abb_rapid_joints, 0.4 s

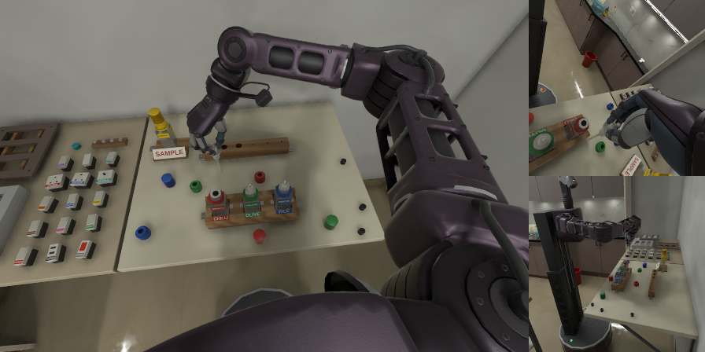R joints 84 35 -84 95 114 -69 -53, 456 -21 271, 1 0 -100, -31 95 0, 6, tips 12 29 104, 21 46 105, 6 49 105, -9 36 47, -18 35 42. Torso joints 772. Base. Head -19 58. Camera 117 -24 659, 51 -17 -84, -32 -95 0
MoveAbsJ [83.8,35.2,-83.5,94.9,113.7,-69.4,-53.4], vmax, fine, tool0;
g_MoveTo 6.2;
Set_thumb [12.5,28.7,103.8];
Set_index [21.0,46.0,105.1];
Set_middle [5.9,48.9,105.0];
Set_ring [-8.7,35.6,46.9];
Set_little [-18.2,34.8,42.5];
Set_torso [772.1];
Set_base [0.0,0.0,0.0];
Set_head [-18.6,57.5];

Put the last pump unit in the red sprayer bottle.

MoveAbsJ [80.9,32.4,-86.0,99.3,111.3,-66.7,-54.5], vmax, fine, tool0;
g_MoveTo 0.0;
Set_thumb [14.5,39.7,100.8];
Set_index [18.0,40.0,103.1];
Set_middle [4.9,42.9,102.0];
Set_ring [-8.9,35.8,46.7];
Set_little [-17.6,34.0,43.1];
Set_head [-18.5,57.6];
